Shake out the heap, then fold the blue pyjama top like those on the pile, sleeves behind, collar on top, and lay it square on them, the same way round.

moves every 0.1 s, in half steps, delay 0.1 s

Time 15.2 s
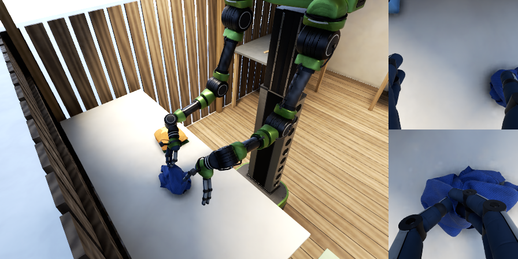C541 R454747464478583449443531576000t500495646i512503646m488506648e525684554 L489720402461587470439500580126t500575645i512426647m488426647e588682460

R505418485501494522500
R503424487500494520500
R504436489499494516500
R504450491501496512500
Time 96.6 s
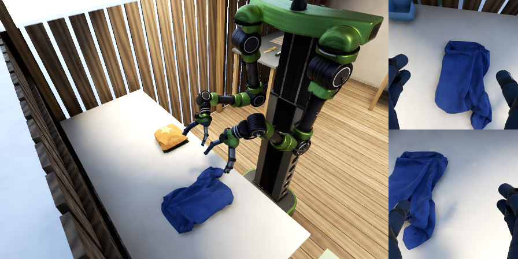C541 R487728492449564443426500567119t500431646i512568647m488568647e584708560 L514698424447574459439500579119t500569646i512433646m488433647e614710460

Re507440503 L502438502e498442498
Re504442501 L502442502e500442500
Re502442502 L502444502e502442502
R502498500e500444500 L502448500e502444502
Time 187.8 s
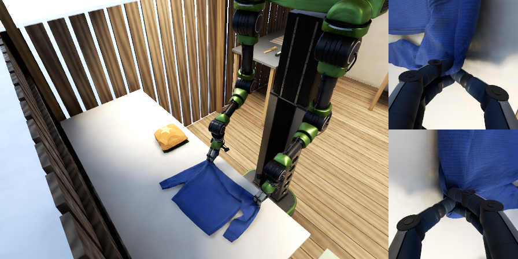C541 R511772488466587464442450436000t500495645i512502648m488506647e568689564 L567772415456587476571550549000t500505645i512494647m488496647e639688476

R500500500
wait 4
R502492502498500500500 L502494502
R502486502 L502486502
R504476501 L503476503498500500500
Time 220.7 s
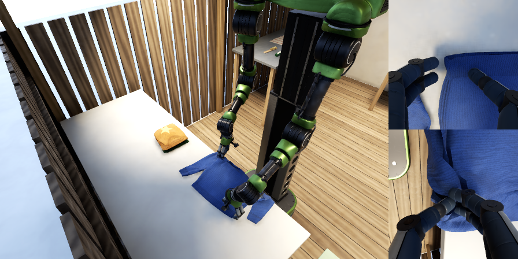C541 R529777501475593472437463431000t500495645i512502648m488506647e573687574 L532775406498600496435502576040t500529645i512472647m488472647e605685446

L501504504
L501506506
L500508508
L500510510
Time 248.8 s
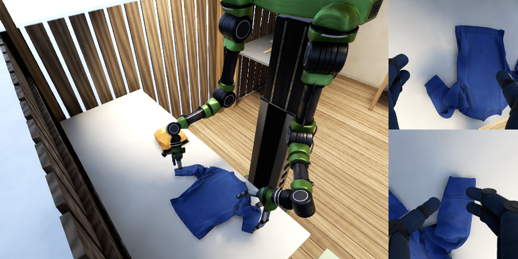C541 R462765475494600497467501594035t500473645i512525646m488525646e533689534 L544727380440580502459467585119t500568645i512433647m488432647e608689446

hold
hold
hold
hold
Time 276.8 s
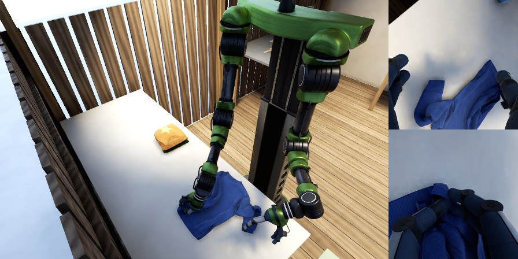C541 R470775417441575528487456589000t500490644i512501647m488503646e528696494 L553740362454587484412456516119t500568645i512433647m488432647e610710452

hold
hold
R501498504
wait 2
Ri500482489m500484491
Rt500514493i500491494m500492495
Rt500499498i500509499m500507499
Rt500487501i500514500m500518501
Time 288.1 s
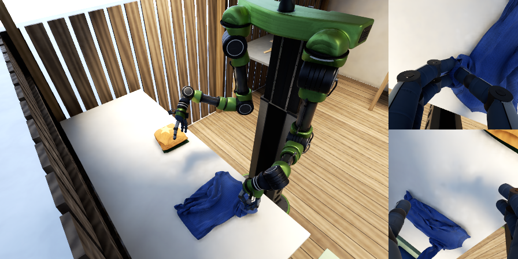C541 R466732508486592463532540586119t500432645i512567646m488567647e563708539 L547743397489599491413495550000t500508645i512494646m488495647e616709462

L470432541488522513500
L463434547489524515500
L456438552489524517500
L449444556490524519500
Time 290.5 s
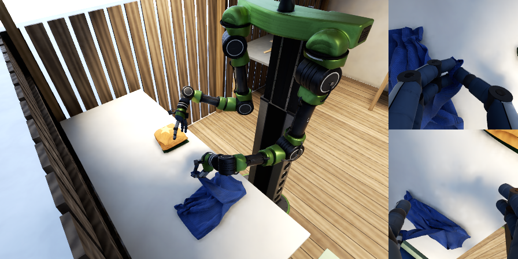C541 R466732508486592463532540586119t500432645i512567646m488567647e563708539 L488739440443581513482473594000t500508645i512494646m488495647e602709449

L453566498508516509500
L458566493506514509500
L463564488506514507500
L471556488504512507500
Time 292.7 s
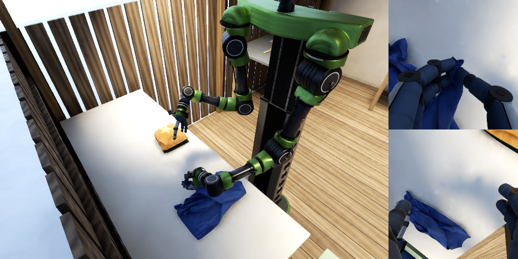C541 R466732508486592463532540586119t500432645i512567646m488567647e564708539 L475756438440576526498466594000t500508645i512494646m488495647e587706442

L477502525504508501500
L475504528504510501500
L473502526504510501500
L477504525504510501500
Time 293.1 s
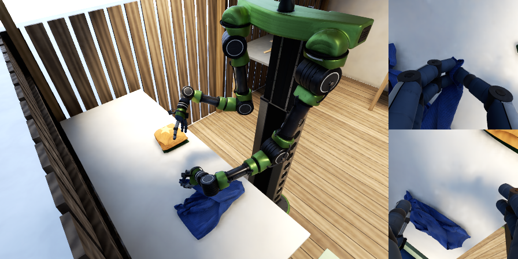C541 R466732508486592463532540586119t500432645i512567646m488567647e564708539 L471757442441575530502464593000t500508645i512494646m488495647e582705441

L478502523504508501500
L484502520504506501500
L487500515
L492500510
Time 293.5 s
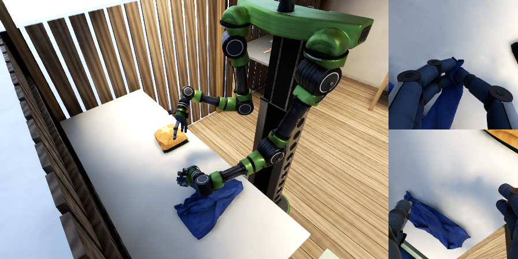C541 R466732508486592463532540586119t500432645i512567646m488567647e564708539 L468758446442574535507462592000t500508645i512494646m488495647e577703440

L497500505502502500500
hold
hold
hold
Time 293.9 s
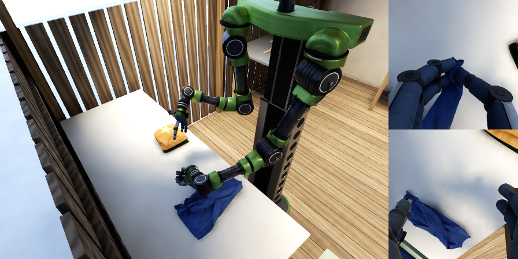C541 R466732508486592463532540586119t500432645i512567646m488567647e564708539 L466758447442573536508461592000t500508645i512494646m488495647e576702440

hold
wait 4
L497496497498498500500
L492494490498496500500
L486490483496492501500
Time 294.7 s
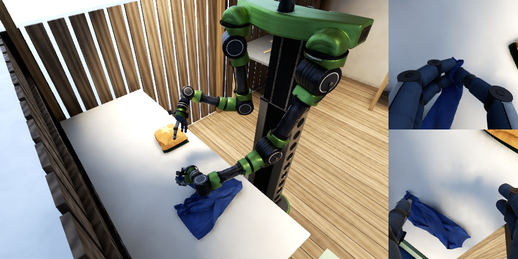C541 R466732508486592463532540586119t500432645i512567646m488567647e564708539 L466758447443573536508461592000t500508645i512494646m488495647e575702440

L480488476494490499500
L483486471491484498500
L488488466487480499500
L499490459485476497500
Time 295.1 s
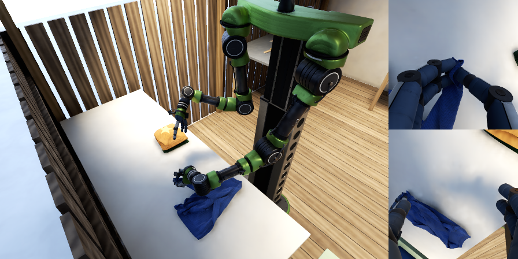C541 R466732508486592463532540586119t500432645i512567646m488567647e564708539 L463757444441575531503463593000t500508645i512494646m488495647e575702439

L510492453483474498500
L519492447483474498500
L527494443483472498500
L529494443483474498500
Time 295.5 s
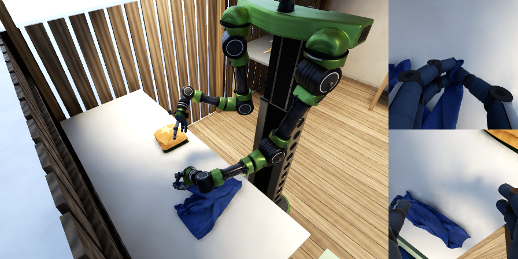C541 R466732508486592463532540586119t500432645i512567646m488567647e564708539 L464755435439578515489472595000t500508645i512494646m488495647e579704440

L529496445485474497500
L525500447485476497500
L524504448487476497500
L522510450487478497500
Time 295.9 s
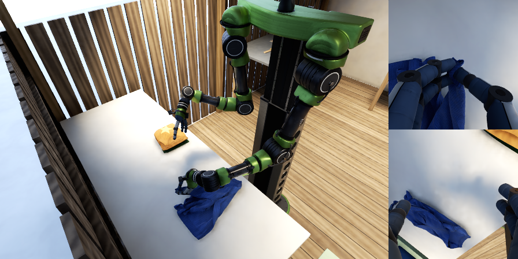C541 R466732508486592463532540586119t500432645i512567646m488567647e564708539 L468755426439579501475480595000t500508645i512494646m488495647e585706442

L522514450487478497500
L520518451489480496500
L522522452489480496500
L520524453489480494500
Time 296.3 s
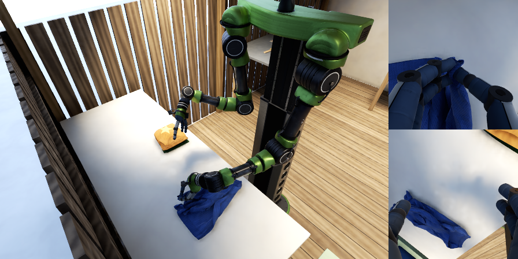C541 R466732508486592463532540586119t500432645i512567646m488567647e564708539 L471758418441580489464487592000t500508645i512494646m488495647e588707443

L521528457489480494500
L520528461489480494500
L519532465489482496500
L518536470489482496500
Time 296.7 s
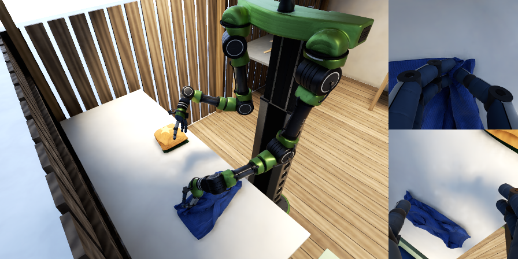C541 R466732508486592463532540586119t500432645i512567646m488567647e564708539 L474762411446581478454493589000t500508645i512494646m488495647e590707443

L518540471489484496500
L517542474490486494500
L516542478490488494500
L511534483493490495500
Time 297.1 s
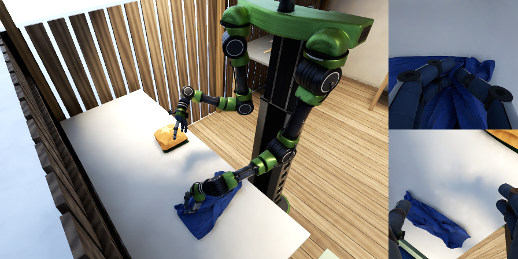C541 R466732508486592463532540586119t500432645i512567646m488567647e564708539 L477768406450581469447499585000t500508645i512494646m488495647e591707444

L510528490495492497500
L507518494
hold
hold
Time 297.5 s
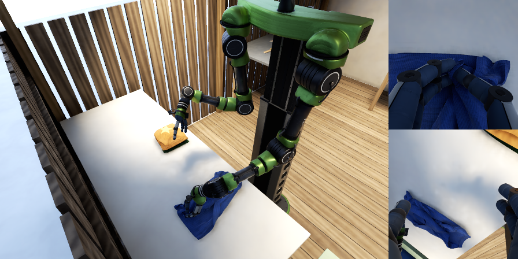C541 R466732508486592463532540586119t500432645i512567646m488567647e564708539 L478773404453581465444502582000t500508645i512494646m488495647e591707444

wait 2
Lt500478488m500519490
Lt500488493i500508495m500509494
Lt500505499i500493499m500492499
Lt500516501i500483500m500482500
Lt500519502i500482501m500481501
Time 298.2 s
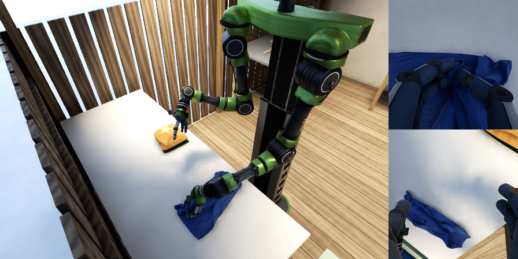C541 R466732508486592463532540586119t500432645i512567646m488567647e564708539 L478773404453581465443503582000t500508644i512493646m488494646e591707444

Li500485501m500485501
Lt500506500i500494500m500494500
Lt500501500i500499500m500499500
hold
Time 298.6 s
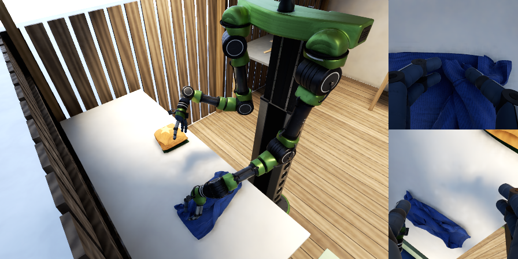C541 R466732508486592463532540586119t500432645i512567646m488567647e564708539 L478773404453581465443503582033t500526646i512475646m488475647e591707444

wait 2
L502496500
L502486500502498498500
L505472497503496497500
L509456494505494495500
L512448489509492492500
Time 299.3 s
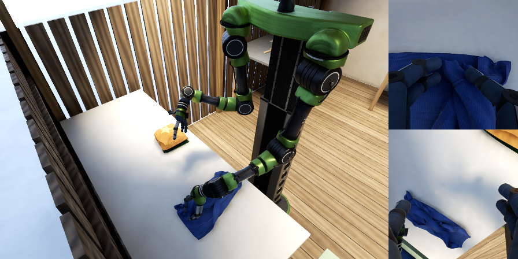C541 R466732508486592463532540586119t500432645i512567646m488567647e564708539 L478772404454582465443502582032t500525645i512476646m488476647e591707444

L515450484514490489500
L518460478517488484500
L522470471521488481500
L527478464524486478500
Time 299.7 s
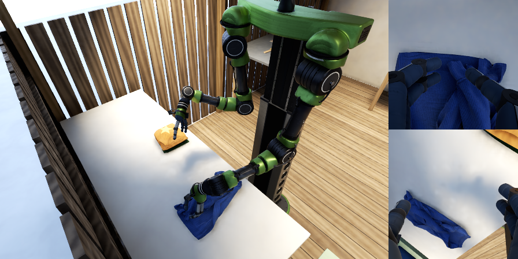C541 R466732508486592463532540586119t500432645i512567646m488567647e564708539 L480765402460586468439501579032t500525645i512476646m488476647e591707443

L527482455526486478500
L530486451526486476500
L530488451526488476500
L530492449526488476500
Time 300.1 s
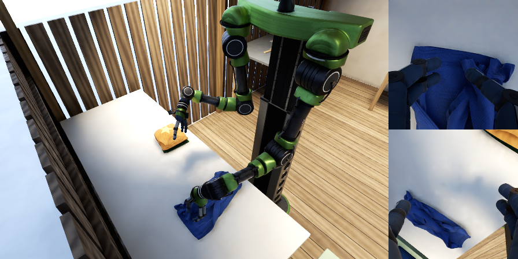C541 R466732508486592463532540586119t500432645i512567646m488567647e563708539 L484762396472593478433498575032t500525645i512476646m488476647e586706438

L528500449523488475500
L528510451523490475500
L527522455521492473500
L526530458519494475500
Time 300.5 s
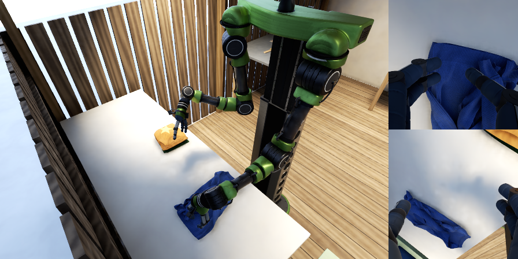C541 R466732508486592463532540586119t500432645i512567646m488567647e564708539 L489762388486598489429498570032t500525645i512476646m488476647e580702431

L521530465516496480500
L516526472513498485500
L511516483508498490500
L507508492
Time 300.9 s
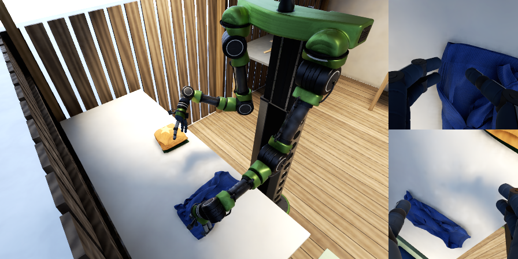C541 R466732508486592463532540586119t500432645i512567646m488567647e564708539 L492767382498600498427499568032t500525645i512476646m488476647e574698424

hold
hold
hold
hold
hold
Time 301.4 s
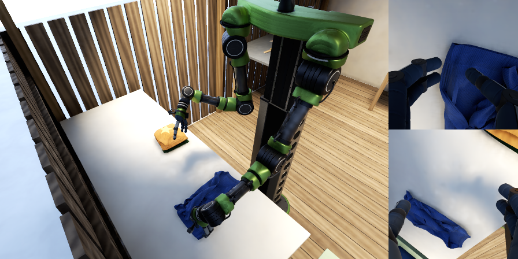C541 R466732508486592463532540586119t500432645i512567646m488567647e564708539 L493768381500600500426500567032t500525645i512476646m488476647e573696422

L502504502500502500500
L503508503500504500500
L503518505500508500500
L504524507500510500500
L504532507500512500500
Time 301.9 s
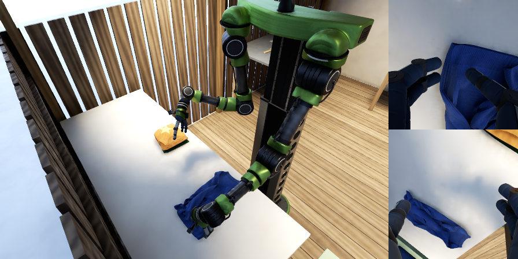C541 R466732508486592463532540586119t500432645i512567646m488567647e564708539 L493770382500600500428500569032t500525645i512476646m488476647e572696422

L505536505500512500500
L503536503
L502534502
L502528502
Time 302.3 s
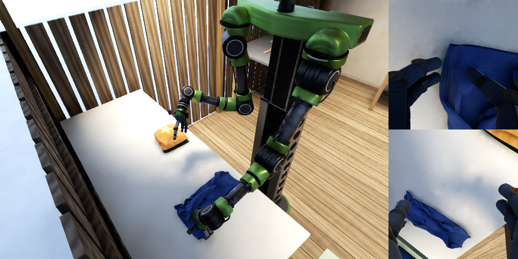C541 R466732508486592463532540586119t500432645i512567646m488567647e564708539 L494775382500600500432500573032t500525645i512476646m488476647e571695421

L502522502
hold
hold
hold
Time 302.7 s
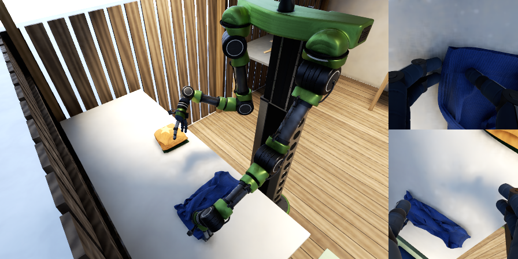C541 R466732508486592463532540586119t500432645i512567646m488567647e564708539 L494779382500600500432500573032t500525645i512476646m488476647e569694420

L502502500
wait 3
Lt500496500i500505500m500505500
hold
Lt500496500i500505500m500505500
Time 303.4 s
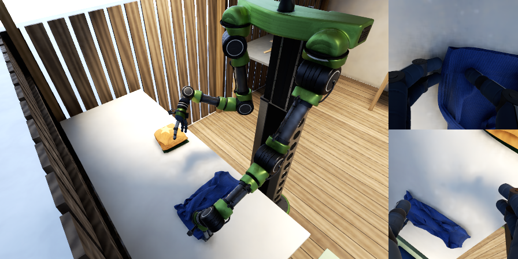C541 R466732508486592463532540586119t500432645i512567646m488567647e564708539 L494779382500600500432500573031t500524645i512477646m488477647e569694420

Lt500496500i500505500m500505500
Lt500496500i500505500m500505500
Lt500496500i500505500m500505500
Lt500496501i500505500m500505500
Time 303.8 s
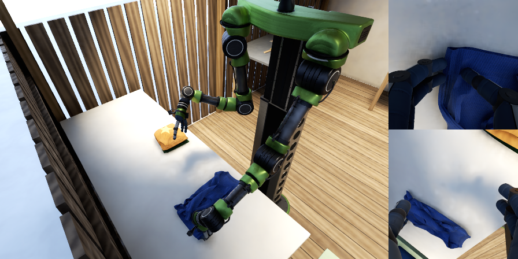C541 R466732508486592463532540586119t500432645i512567646m488567647e564708539 L493779382500600500432500573018t500519645i512484647m488484647e569694420

Lt500496501i500505500m500505500
Lt500496500i500505500m500505500
Lt500495500i500505500m500506500
Lt500495500i500505500m500506500
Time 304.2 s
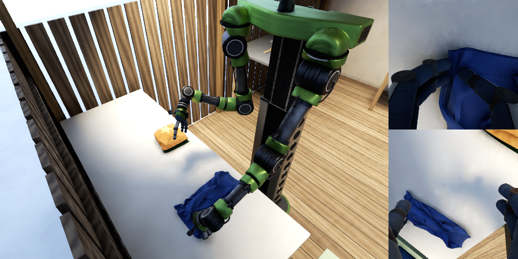C541 R466732508486592463532540586119t500432645i512567646m488567647e564708539 L493779382500600500432500573009t500515645i512489647m488489647e569694420

Lt500495500i500505500m500506500
Lt500495500i500505500m500506500
Lt500499500i500506500m500507500
Li500506499m500506499
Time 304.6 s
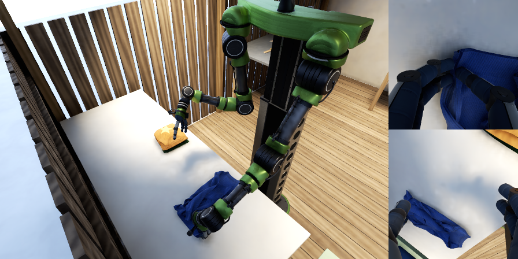C541 R466732508486592463532540586119t500432645i512567646m488567647e564708539 L493778382500600500432500573001t500512646i512493647m488494648e569694420

Lt500493497i500506497m500506497
Lt500483493i500512494m500513493
Lt500475487i500518490m500519489
Lt500473485i500520489m500521488
Lt500474486
hold
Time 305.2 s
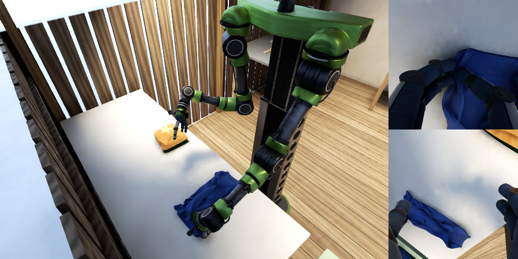C541 R466732508486592463532540586119t500432645i512567646m488567647e564708539 L493779382500600500432500573000t500511645i512495647m488496647e569694420

hold
L502496502498500498500
L501490504494500499500
L499480506489500498500
L496472509487500497500m500520489
L495468513484500493500
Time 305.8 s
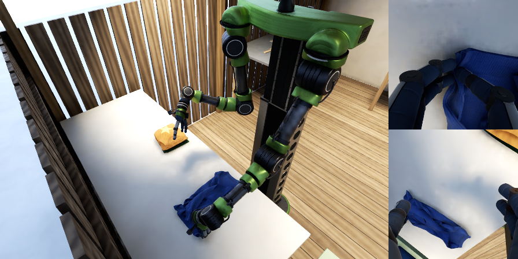C541 R466732508486592463532540586119t500432645i512567646m488567647e564708539 L493777382501600497432503573000t500511645i512495647m488496647e570695421

L491468516480500492500
L488472521475500489500
L485478524473500487500
L483482526468500486500
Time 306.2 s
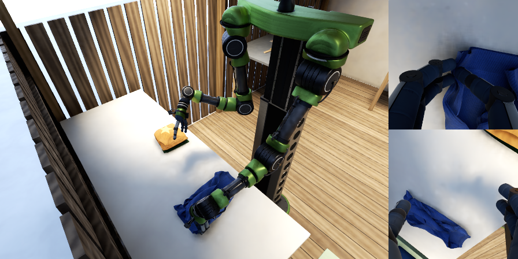C541 R466732508486592463532540586119t500432645i512567646m488567647e564708539 L492773385505599486432514573000t500510645i512495647m488496647e571697426

L482486529468500486500
L482490530468500486500
L480492531468500486500
L482498529468498486500
